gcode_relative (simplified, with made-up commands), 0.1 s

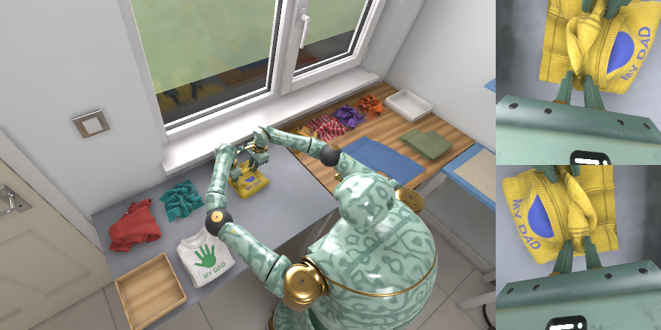R 681 10 42, -2 21 -98, 100 4 -1, 20. L 680 115 41, 1 -21 -98, -100 -4 -1, 20. Base. Camera 90 499 1049, 48 -38 -79, -56 -83 5

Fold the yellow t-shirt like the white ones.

T1 G91 G1 X-1.0 Y-0.3 Z0.2 A0.2 B-3.1 C-0.2 S20.0
T2 G91 G1 X0.2 Y0.2 Z0.5 A-0.2 B-2.8 C0.7 S19.8
